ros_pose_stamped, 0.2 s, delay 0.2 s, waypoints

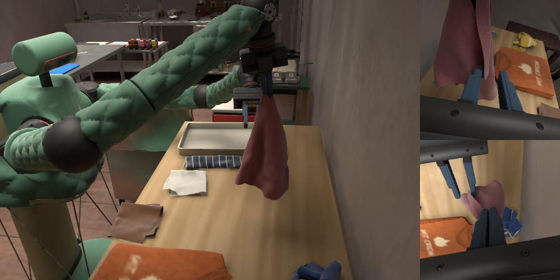R 857 -305 442, 14 9 -99, 99 7 15, 2. L 819 -276 342, 0 -90 -43, -100 1 0, 25. Base. Camera 799 -1165 746, -10 88 -46, 99 9 -4
right_pose: {position: {x: 0.8575, y: -0.3051, z: 0.4416}, orientation: {x: 0.676, y: 0.732, z: 0.082, w: 0.023}}
right_gripper: {position: 0.0016}
left_pose: {position: {x: 0.8193, y: -0.2763, z: 0.3422}, orientation: {x: 0.597, y: -0.601, z: 0.375, w: 0.376}}
left_gripper: {position: 0.0247}
base: {forward: 0.0000, left: 0.0000, turn_left: 0.000}

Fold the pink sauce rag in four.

right_pose: {position: {x: 0.8575, y: -0.3046, z: 0.4418}, orientation: {x: 0.676, y: 0.732, z: 0.082, w: 0.023}}
right_gripper: {position: 0.0000}
left_pose: {position: {x: 0.8192, y: -0.2805, z: 0.3399}, orientation: {x: 0.599, y: -0.600, z: 0.373, w: 0.376}}
